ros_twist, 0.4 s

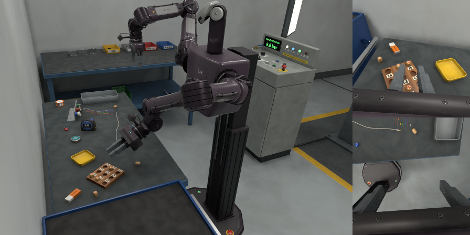R 282 -432 276, 0 0 -100, 0 -100 0, 110. L 573 120 103, 89 7 -45, 8 -100 0, 23. Base. Camera 757 1051 775, -39 -78 -48, -90 43 5

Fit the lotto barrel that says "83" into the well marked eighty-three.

right_twist: {linear: {x: 0.000, y: 0.000, z: 0.000}, angular: {x: 0.00, y: 0.00, z: 0.00}}
right_gripper: {position: 0.110}
left_twist: {linear: {x: 0.000, y: 0.000, z: 0.059}, angular: {x: 0.00, y: 0.00, z: 0.00}}
left_gripper: {position: 0.023}
cmd_vel: {linear: {x: 0.000, y: 0.000}, angular: {z: 0.000}}
